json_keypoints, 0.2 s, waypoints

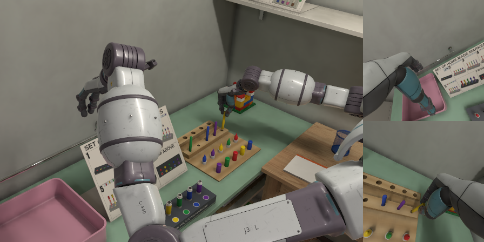R 801 -446 140, -1 0 -100, 96 -26 0, 0, tips 21 41 153, 25 68 155, 8 55 80. L 752 316 465, 0 0 -100, -100 0 0, 119, tips 22 14 152, 30 -130 154, 6 -130 154. Base. Camera 22 889 1050, 52 -67 -54, -77 -64 6
{"right": {"points": [801.6, -445.9, 260.2, 791.2, -443.4, 140.3, 810.7, -448.7, 140.2], "thumb": [21.4, 41.0, 152.7], "index": [24.7, 68.4, 154.9], "middle": [8.5, 54.8, 79.7]}, "left": {"points": [752.2, 315.8, 584.7, 682.4, 315.9, 465.0, 821.4, 315.9, 464.5], "thumb": [21.5, 13.6, 151.9], "index": [29.9, -129.6, 153.6], "middle": [5.8, -130.1, 154.5]}, "base": [0.0, 0.0, 0.000]}

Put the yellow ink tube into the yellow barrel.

{"right": {"points": [800.4, -441.6, 282.7, 790.0, -439.1, 162.7, 809.7, -444.5, 162.6], "thumb": [22.5, 48.7, 150.6], "index": [26.1, 60.2, 152.1], "middle": [8.5, 54.8, 79.6]}, "left": {"points": [752.2, 315.9, 584.8, 682.3, 315.9, 465.1, 821.3, 315.9, 464.6]}, "base": [0.1, -0.1, 0.000]}
